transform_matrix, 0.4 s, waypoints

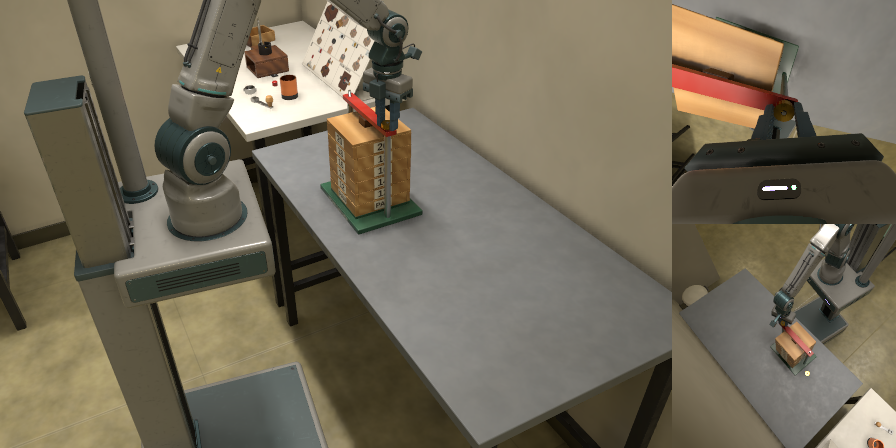R 510 145 288, 0 1 -100, 49 -87 -1, 28. Base. Camera 57 -1076 950, 20 78 -59, 96 -28 -5
matrix: 0.873 0.488 0.001 0.510 0.488 -0.873 0.007 0.145 0.004 -0.005 -1.000 0.288; gripper: 0.028
base: 0.000 0.000 0.000

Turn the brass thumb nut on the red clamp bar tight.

matrix: 0.904 0.427 0.002 0.510 0.427 -0.904 0.006 0.146 0.004 -0.005 -1.000 0.288; gripper: 0.000
